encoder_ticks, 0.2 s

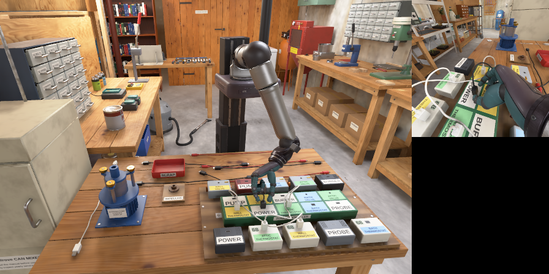R joints 16 81 24 87 60 -69 22, 619 -134 85, 61 -20 -77, -18 -98 11, 14, tips 16 27 125, 15 68 125, 6 43 74, -10 40 64, -21 39 58. Torso joints 905. Base. Camera 1221 -490 670, -87 21 -45, 25 97 -1
2235,2969,2320,3036,2730,1262,2304,14,16,27,125,15,68,125,6,43,74,-10,40,64,-21,39,58,905,0,0,2048

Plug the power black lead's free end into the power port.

2256,2886,2322,3144,2761,1263,2242,13,15,27,125,15,67,125,6,44,74,-10,40,65,-21,39,59,905,0,0,2048
